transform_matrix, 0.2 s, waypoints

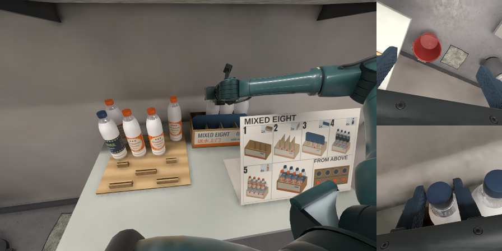R 609 -349 224, 82 -26 -51, -30 -95 0, 38. L 272 396 329, 0 0 -100, 0 100 0, 110. Base. Head -21 39. Camera 109 -31 516, 73 -28 -63, -36 -93 0
right matrix: 0.487 -0.304 0.819 0.609 -0.153 -0.953 -0.262 -0.349 0.860 0.002 -0.510 0.224; gripper: 0.038
left matrix: -1.000 0.000 0.000 0.272 0.000 1.000 0.000 0.396 0.000 0.000 -1.000 0.329; gripper: 0.110
base: 0.000 0.000 0.000
head: -0.370 0.676

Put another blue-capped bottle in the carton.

right matrix: 0.491 -0.297 0.819 0.608 -0.156 -0.955 -0.253 -0.350 0.857 -0.004 -0.515 0.226; gripper: 0.052
